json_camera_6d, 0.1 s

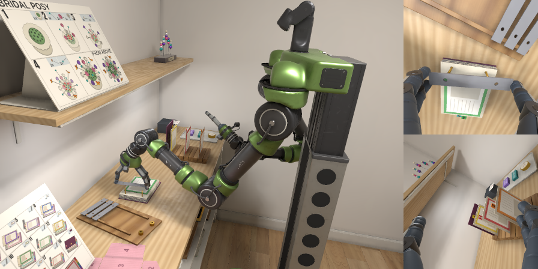R 63 -49 1520, -47 -34 81, 43 72 55, 126, tips 0 -81 142, 12 79 143, -12 80 143. L -303 210 1271, -5 91 42, -99 -11 11, 126, tips 0 73 145, 12 -70 147, -12 -70 147. Base. Camera 760, 6 -93 -36
{"right": {"position": [0.063, -0.049, 1.520], "rotation": [0.773, -0.605, 0.192, 0.427, 0.720, 0.548], "gripper": 0.126, "thumb": [0.000, -0.081, 0.142], "index": [0.012, 0.079, 0.143], "middle": [-0.012, 0.080, 0.143]}, "left": {"position": [-0.303, 0.210, 1.271], "rotation": [-0.142, 0.410, -0.901, -0.989, -0.107, 0.107], "gripper": 0.126, "thumb": [0.000, 0.073, 0.145], "index": [0.012, -0.070, 0.147], "middle": [-0.012, -0.070, 0.147]}, "base": [0.000, 0.000, 0.000]}

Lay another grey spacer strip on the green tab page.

{"right": {"position": [0.097, -0.074, 1.526], "rotation": [0.828, -0.551, 0.100, 0.379, 0.683, 0.624], "gripper": 0.126, "thumb": [0.000, -0.081, 0.142], "index": [0.012, 0.079, 0.143], "middle": [-0.012, 0.079, 0.143]}, "left": {"position": [-0.299, 0.208, 1.277], "rotation": [-0.204, 0.400, -0.894, -0.978, -0.129, 0.165], "gripper": 0.111, "thumb": [0.000, 0.064, 0.148], "index": [0.012, -0.063, 0.149], "middle": [-0.012, -0.063, 0.149]}, "base": [0.000, 0.000, 0.000]}
